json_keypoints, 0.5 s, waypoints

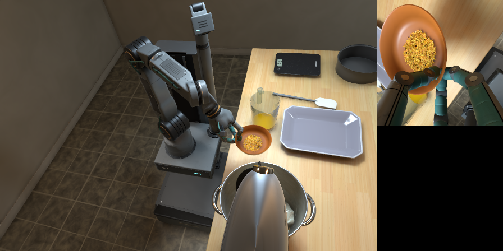R 186 328 130, 4 51 -86, -10 -85 -51, 0, tips 0 -8 146, 5 4 145, -5 5 145. Camera 821 467 1011, -58 -30 -76, -27 95 -16
{"arm": {"points": [181.4, 267.0, 233.1, 186.7, 336.9, 135.3, 184.8, 319.9, 125.0], "thumb": [0.0, -8.0, 145.8], "index": [5.2, 4.4, 145.0], "middle": [-4.6, 4.9, 144.6]}}

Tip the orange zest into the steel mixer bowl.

{"arm": {"points": [202.2, 344.4, 338.2, 223.0, 428.4, 250.5, 203.7, 384.1, 221.5], "thumb": [0.0, 20.6, 125.4], "index": [-24.8, -14.7, 115.1], "middle": [25.8, -15.0, 115.1]}}
